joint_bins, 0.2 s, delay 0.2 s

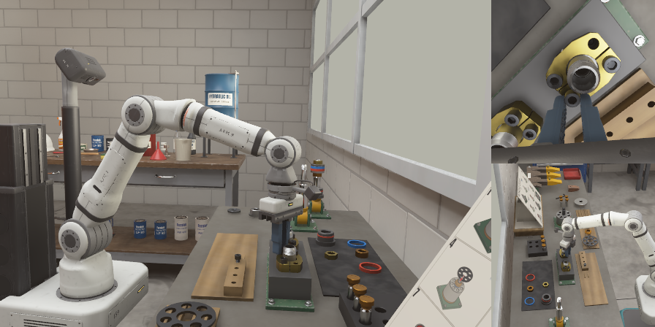R joints 10 26 82 0 72 22, 622 -102 92, 0 0 -100, -53 -85 0, 15. Torso joints 277. Base. Camera 679 -957 397, -16 98 -13, 99 17 2

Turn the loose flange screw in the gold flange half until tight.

128 128 128 128 128 103 47 128 128 128 128
